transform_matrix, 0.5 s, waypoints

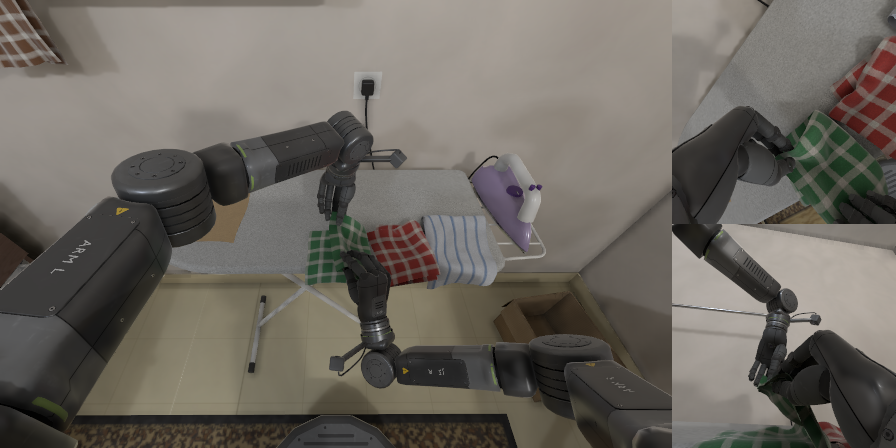R 438 -23 954, 89 45 -4, 18 -28 94, 0, tips 15 39 125, 21 52 126, 3 48 126, -13 47 122, -27 49 109. L 543 -9 966, -44 14 -89, -90 0 44, 0, tips 15 -39 124, 22 -52 126, 4 -54 125, -12 -47 122, -28 -51 109. Base. Head 0 49. Camera 71 -1 1484, 66 0 -75, 0 -100 0
right matrix: -0.413 0.184 0.892 0.438 0.847 -0.283 0.451 -0.023 0.335 0.941 -0.039 0.954; gripper: 0.000; thumb: 0.015 0.039 0.125; index: 0.021 0.052 0.126; middle: 0.003 0.048 0.126; ring: -0.013 0.047 0.122; little: -0.027 0.049 0.109
left matrix: -0.062 -0.898 -0.435 0.543 -0.990 -0.001 0.143 -0.009 -0.129 0.440 -0.889 0.966; gripper: 0.000; thumb: 0.015 -0.039 0.124; index: 0.022 -0.052 0.126; middle: 0.004 -0.054 0.125; ring: -0.012 -0.047 0.122; little: -0.028 -0.051 0.109
base: 0.000 0.000 0.000
head: 0.000 0.848

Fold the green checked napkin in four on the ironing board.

right matrix: -0.410 0.192 0.892 0.440 0.894 -0.111 0.435 0.014 0.182 0.975 -0.126 0.925; thumb: 0.017 0.058 0.119; index: 0.020 0.041 0.122; middle: 0.004 0.043 0.123
left matrix: -0.059 -0.867 -0.495 0.546 -0.996 0.019 0.087 0.020 -0.066 0.498 -0.865 0.936; thumb: 0.016 -0.045 0.122; index: 0.020 -0.046 0.124; middle: 0.004 -0.052 0.124; little: -0.028 -0.052 0.109
head: 0.000 0.847
